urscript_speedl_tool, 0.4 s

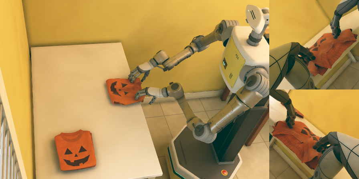R 209 1577 1572, -36 91 -21, -78 -42 -46, 88, tips 10 -1 134, 24 103 135, 6 103 135, -11 104 131. L 251 1578 1411, -42 91 3, 90 42 -8, 89, tips 10 2 134, 25 -103 135, 6 -103 135, -11 -105 132. Base. Camera 2365, 9 72 68, 99 -12 0

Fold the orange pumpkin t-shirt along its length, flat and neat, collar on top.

speedl(in_tool([-0.001, 0.018, 0.000, -0.58, -0.05, 0.06]), a=5) # right
rq_move(80) # right
set_thumb([0.000, 0.025, 0.003]) # right
set_index([0.000, -0.014, 0.002]) # right
set_middle([0.000, -0.006, 0.000]) # right
set_ring([0.000, -0.019, 0.000]) # right
speedl(in_tool([0.001, -0.023, 0.000, 0.58, -0.04, -0.07]), a=5) # left
rq_move(70) # left
set_thumb([0.003, -0.014, 0.001]) # left
set_index([0.000, 0.008, 0.000]) # left
set_middle([-0.001, 0.008, 0.000]) # left
set_ring([0.000, 0.012, 0.000]) # left
set_base([0.000, 0.000, 0.000])
